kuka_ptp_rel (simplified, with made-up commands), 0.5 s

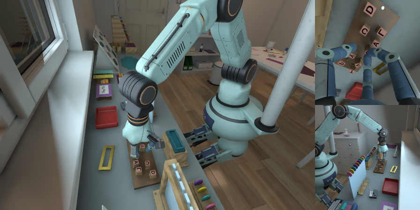R joints -36 32 88 -8 51 27, 429 319 69, -1 0 -100, 97 22 -1, 18, tips 0 -34 147, 8 4 147, -8 4 147. Torso joints 149. Camera 423 643 515, -11 -80 -59, -99 8 8

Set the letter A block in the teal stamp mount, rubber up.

PTP_REL {A1 -0.63, A2 4.63, A3 -7.70, A4 0.20, A5 3.11, A6 0.15}
GRIP(17.6)
